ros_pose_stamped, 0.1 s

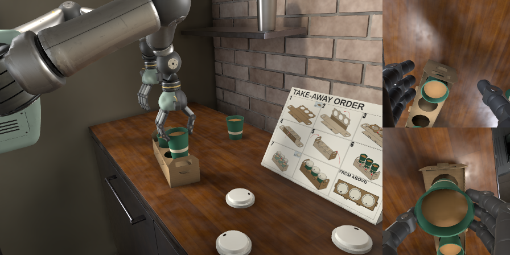R 521 -81 1074, 0 0 -100, -95 30 0, 69, tips 0 -46 145, 23 35 147, 0 40 147, -23 33 147. L 606 202 1102, 1 0 -100, 100 0 1, 90, tips 0 55 145, 23 -53 147, 0 -53 147, -23 -53 147. Base. Camera 47 -909 1452, 51 78 -36, 82 -57 -8
right_pose: {position: {x: 0.5209, y: -0.0813, z: 1.0741}, orientation: {x: 0.592, y: -0.806, z: 0.001, w: 0.003}}
right_gripper: {position: 0.0689}
right_thumb: {thumb_x: 0.0000, thumb_y: -0.0464, thumb_z: 0.1450}
right_index: {index_x: 0.0230, index_y: 0.0350, index_z: 0.1467}
right_middle: {middle_x: 0.0000, middle_y: 0.0402, middle_z: 0.1469}
right_ring: {ring_x: -0.0230, ring_y: 0.0333, ring_z: 0.1468}
left_pose: {position: {x: 0.6059, y: 0.2024, z: 1.1019}, orientation: {x: 0.707, y: 0.707, z: 0.003, w: 0.001}}
left_gripper: {position: 0.0903}
left_thumb: {thumb_x: 0.0000, thumb_y: 0.0553, thumb_z: 0.1450}
left_index: {index_x: 0.0230, index_y: -0.0529, index_z: 0.1467}
left_middle: {middle_x: 0.0000, middle_y: -0.0527, middle_z: 0.1469}
left_ring: {ring_x: -0.0230, ring_y: -0.0528, ring_z: 0.1467}
base: {forward: 0.0000, left: 0.0000, turn_left: 0.000}

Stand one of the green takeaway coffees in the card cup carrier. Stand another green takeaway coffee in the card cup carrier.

right_pose: {position: {x: 0.5214, y: -0.0797, z: 1.0673}, orientation: {x: 0.592, y: -0.806, z: 0.001, w: 0.003}}
right_gripper: {position: 0.0543}
right_thumb: {thumb_x: 0.0000, thumb_y: -0.0384, thumb_z: 0.1445}
right_index: {index_x: 0.0230, index_y: 0.0312, index_z: 0.1457}
right_middle: {middle_x: 0.0000, middle_y: 0.0310, middle_z: 0.1460}
right_ring: {ring_x: -0.0230, ring_y: 0.0296, ring_z: 0.1458}
left_pose: {position: {x: 0.6058, y: 0.2027, z: 1.1018}, orientation: {x: 0.707, y: 0.707, z: 0.003, w: 0.001}}
left_thumb: {thumb_x: 0.0000, thumb_y: 0.0554, thumb_z: 0.1451}
left_index: {index_x: 0.0230, index_y: -0.0533, index_z: 0.1467}
left_middle: {middle_x: 0.0000, middle_y: -0.0531, middle_z: 0.1468}
left_ring: {ring_x: -0.0230, ring_y: -0.0532, ring_z: 0.1466}
